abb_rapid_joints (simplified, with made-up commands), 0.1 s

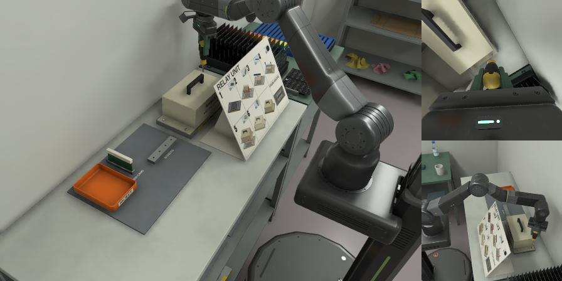R joints 16 63 35 0 82 -74, 729 -259 200, 0 0 -100, 85 -53 0, 31. Torso joints 527. Base. Camera 74 901 934, 34 -66 -68, -87 -50 5
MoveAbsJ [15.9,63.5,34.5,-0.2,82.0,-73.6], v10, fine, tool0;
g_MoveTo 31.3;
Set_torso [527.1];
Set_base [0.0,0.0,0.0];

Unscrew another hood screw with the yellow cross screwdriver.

MoveAbsJ [15.9,63.7,33.9,0.0,82.4,-47.5], v30, fine, tool0;
g_MoveTo 22.0;
